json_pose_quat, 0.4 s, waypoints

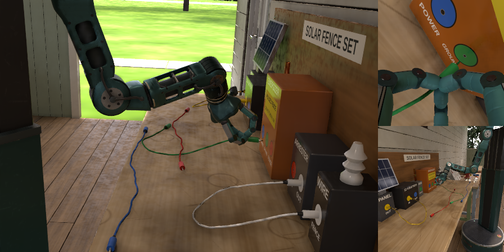R 497 -273 75, 38 -52 -77, -48 -82 32, 1, tips 0 -10 137, 5 3 134, -10 6 137. Base. Camera -493 -763 469, 77 55 -32, 59 -81 5
{"arm": {"position": [0.497, -0.273, 0.075], "rotation": [0.229, 0.918, -0.199, 0.254], "gripper": 0.001, "thumb": [0.000, -0.010, 0.137], "index": [0.005, 0.003, 0.134], "middle": [-0.010, 0.006, 0.137]}, "base": [0.000, 0.000, 0.000]}

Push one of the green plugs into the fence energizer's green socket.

{"arm": {"position": [0.505, -0.284, 0.074], "rotation": [0.227, 0.920, -0.197, 0.253], "gripper": 0.000, "thumb": [0.000, 0.003, 0.127], "index": [-0.007, -0.004, 0.124], "middle": [0.005, -0.003, 0.123]}}
